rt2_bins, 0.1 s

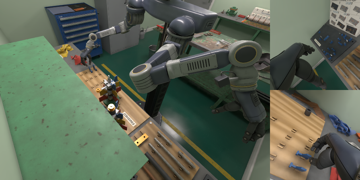R 445 -391 85, -3 14 -99, 98 21 0, 18, tips 15 30 124, 24 63 125, 6 64 125, -10 40 66, -22 39 60. L 179 619 423, 0 0 -100, 2 -100 0, 96, tips 15 12 123, 21 -106 124, 4 -106 125, -13 -107 122, -28 -104 102. Base. Camera 584 617 791, -38 -56 -74, -87 50 7

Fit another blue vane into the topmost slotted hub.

0 128 129 121 127 128 129 227 128 130 128 128 127 128 128 127 128 128 128 128 128 128 128 128 128 128 128 128 128 0 128 128 128 128 128 128 128 128 128 128 128 128 128 128 128 128 128 128
